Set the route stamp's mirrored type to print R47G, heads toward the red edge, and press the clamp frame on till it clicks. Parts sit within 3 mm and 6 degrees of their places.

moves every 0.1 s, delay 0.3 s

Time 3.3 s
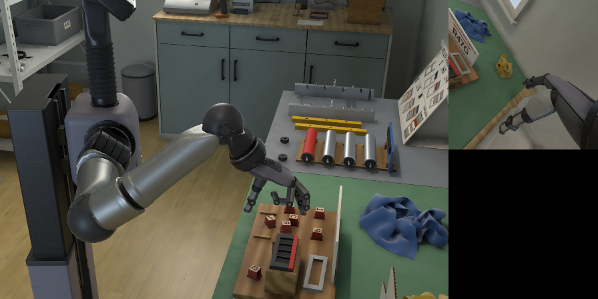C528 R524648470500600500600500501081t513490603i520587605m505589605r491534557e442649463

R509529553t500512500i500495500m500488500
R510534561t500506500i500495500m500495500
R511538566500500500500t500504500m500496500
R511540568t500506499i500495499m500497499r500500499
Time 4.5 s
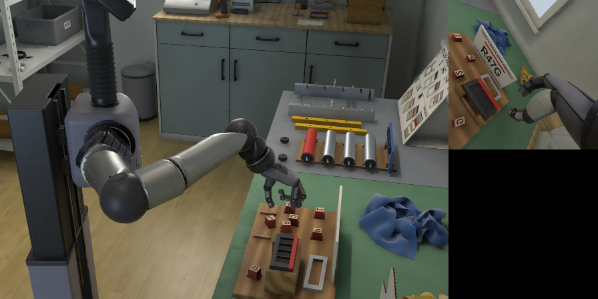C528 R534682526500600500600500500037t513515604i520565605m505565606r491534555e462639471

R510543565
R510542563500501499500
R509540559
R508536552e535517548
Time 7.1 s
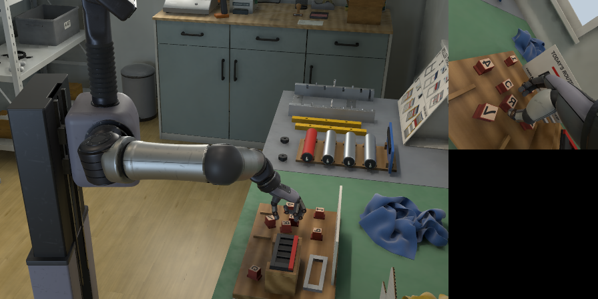C528 R543726576500600500600500499037t513515604i520564605m505564606r491534555e499649511

R499506501t500504500i500496500m500496500r500500501
Rt500504500i500496500m500495500r500500501
Rt500504500i500496500m500496500r500500501
Ri500496500m500496500
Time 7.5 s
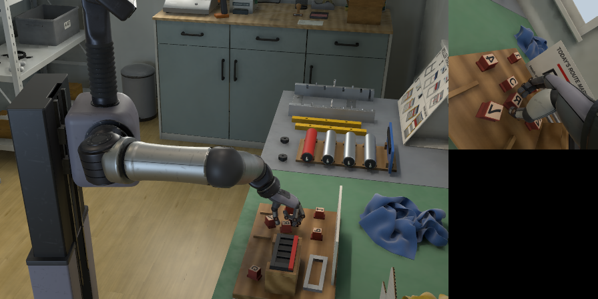C528 R543729576500600500600500499030t513518604i520562605m505561605r491534555e499650512

R500499500t500502500i500499500m500499500
Rt500506498i500498499m500497499r500500498
Rt500508498i500498499
Rt500509498i500496499m500495499r500500497
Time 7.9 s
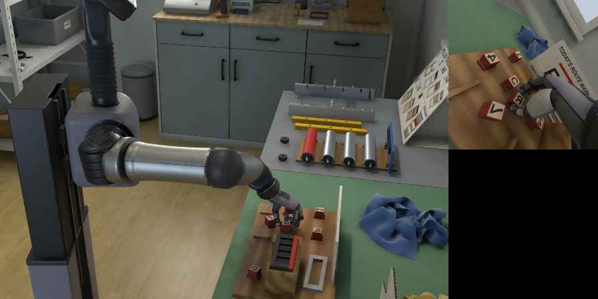C528 R543730576500600500600500499022t513522605i520557605m505556605r491534556e500651512

R499497501e499501497
R499493501t501507498r500500498e499500497
R499487501m500495498r500500498
R499480499r500500498
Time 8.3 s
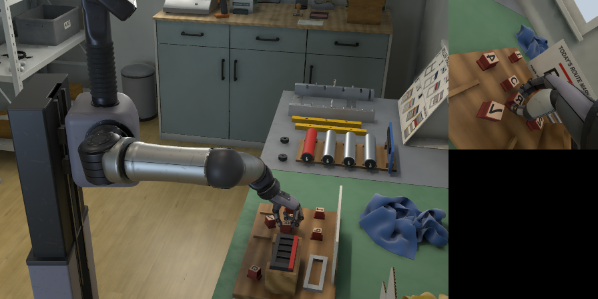C528 R543730576500600500600500499020t513524604i520557605m505556605r491534553e499651512

R498470494
R497463486499502501500r500500498
R496459470498503502500
R493460455497505503500e477478461
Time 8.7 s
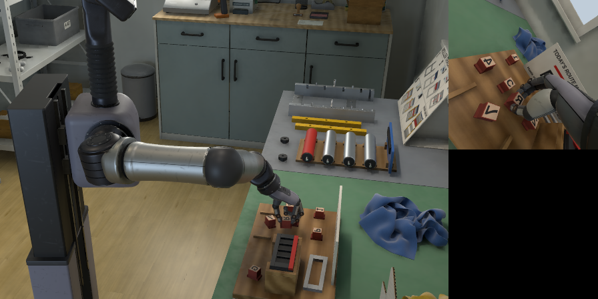C528 R543725576500600500600500499020t513523604i520556605m506556605r491534551e499649511

R491466441497506503500r500501498
R490474434496507503500
R490482429496507504500
R490488429496508504500
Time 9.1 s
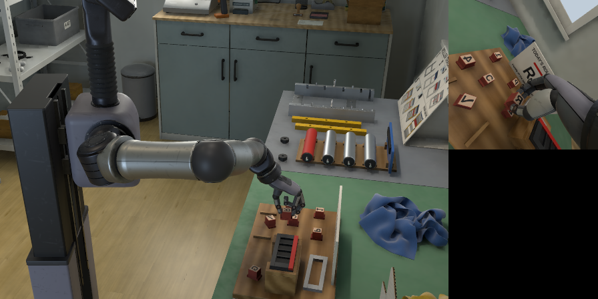C528 R541712565498600498600502495020t513523604i520556605m506556605r491534549e494641502

R490493434496507504500r500501499e462506460
R491497441496506504500
R492501451497505503500
R494505460497505503500
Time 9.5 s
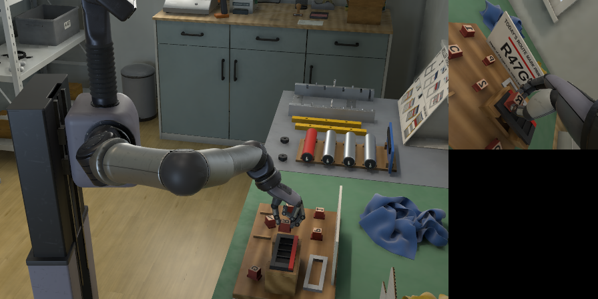C528 R538706537493600494599506485020t513523604i520556605m506556605r491535548e478639482

R496508473
R498509484
R499507493
hold
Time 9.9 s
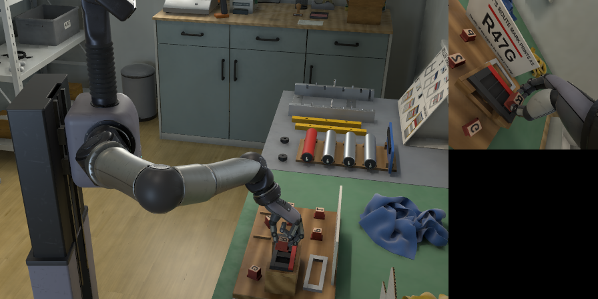C528 R535707523490599491598509480020t513523604i520556605m506556605r491536547e470641475

hold
hold
R499502502498499499500
R500504502497497499500
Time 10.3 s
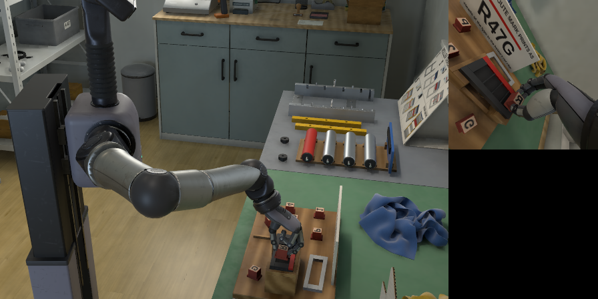C528 R535709520489599491597509479020t513523604i520556605m506556605r491536547e468643474

R500505502497497499500
R500505501
R501503502
R502502503500500499500
R502501503502500497500
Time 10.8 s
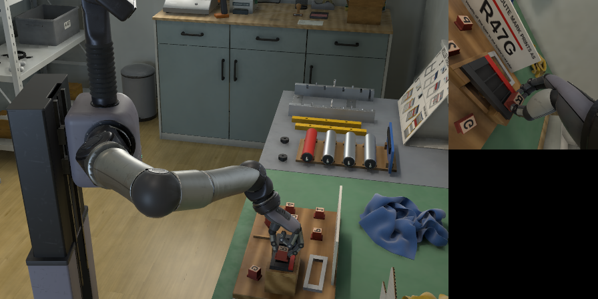C528 R535710520490599488598507481020t513523604i520556605m506556605r491536547e469643474

R500501501505500494500
R497501499507500492500
R496502498507500491500
R496502498505499494500
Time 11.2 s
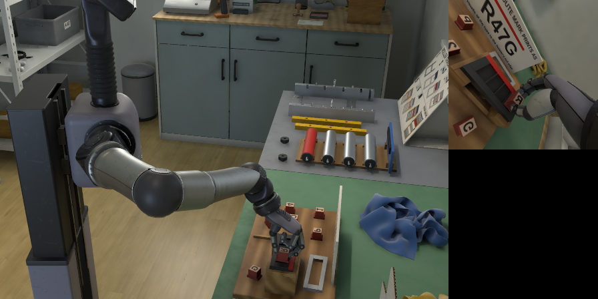C528 R536711521492599489598506482020t513523604i520556605m506555605r491536547e469644474

R497503499
R498502500501500499500
hold
hold
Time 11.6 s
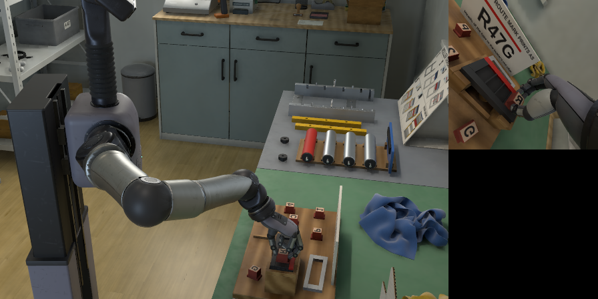C528 R535712520500600496598499482020t513523604i520556605m506555605r491536547e465646471

hold
Rt500504499i500498500m500498499
R500499502t500499500i500499500m500499500
Rt500498500i500501500m500501500
Rt500497500i500503500m500503500
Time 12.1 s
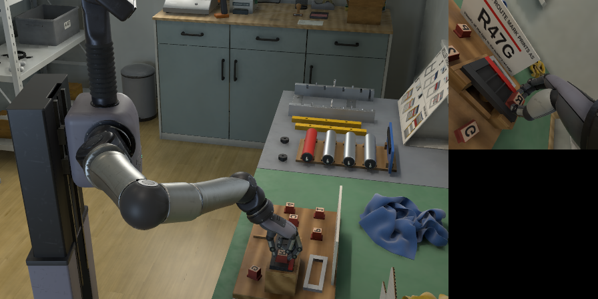C528 R535713520501600497598498482020t513523604i520556605m506555605r491536547e464647470

R499499501t500497500i500505500m500504500
R499498501t500495500i500505500m500506500r500499502
R499496501r500499504
R500494501r500499506
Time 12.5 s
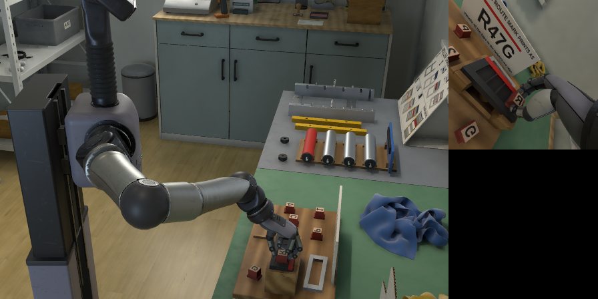C528 R535713520501600497598498482024t513521604i520557605m506557605r491536547e464647470

R500495501i500501500r500499505e500494501
Rr500499504e502484504
Rr500500503e504475508
Rr500500502e505469511
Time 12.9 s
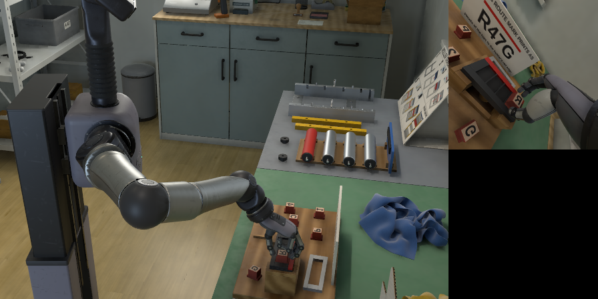C528 R535711520501600497598498482033t513516604i520562605m506563605r491534552e464646470

Re506467514
Re506464517
Re507462521
Re508461525
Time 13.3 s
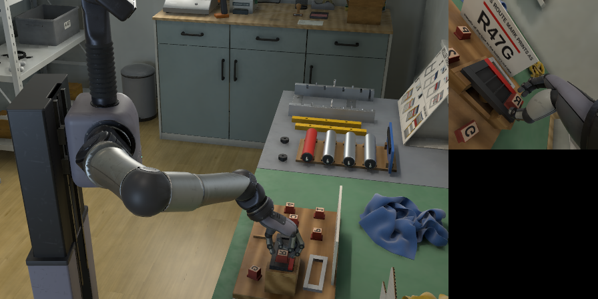C528 R535711520501600497598498482034t513516604i520563605m506563605r491534555e465640472

Rt500498500i500501500m499501500e508462528
R499494501500499500500e503468524
R498487501499497500500
R494484503499490500500
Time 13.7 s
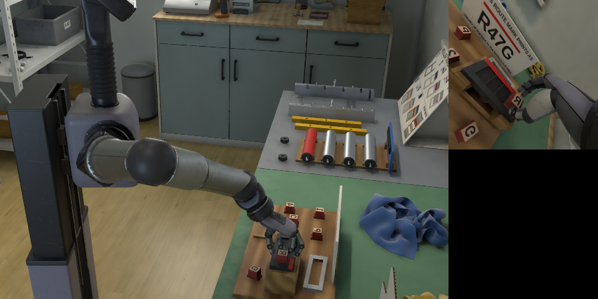C528 R535711520501600497598498482034t513516604i520563605m506563605r491534555e467627479

R490484505498481501500
R486488508496472501500
R483492510495465500500
R481497511495460499500
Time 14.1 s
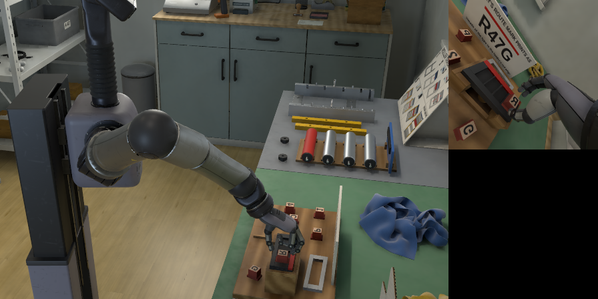C528 R534708520502600496599498486037t513514604i520564605m505564605r491534555e467618485

R479501511495457499500
R479507510495456499500
R478512510495457498500
R480521509496461498500
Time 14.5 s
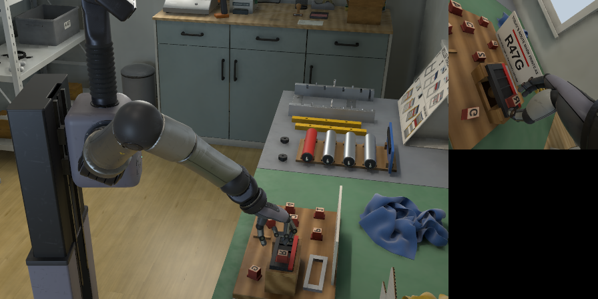C528 R528705523504600492595498530037t513514604i520564605m505564605r491534555e459612486

R482530508497465498500
R487535506498475498500
R492536504499484499500
R496530503
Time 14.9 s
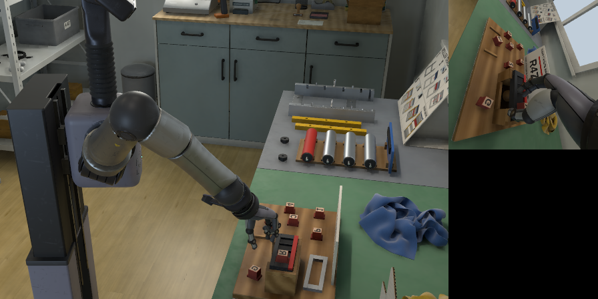C528 R522709526511599490573499569037t513514604i520564605m505564605r491534555e460611487

R498523501499497500500
R499513501
hold
R500501501
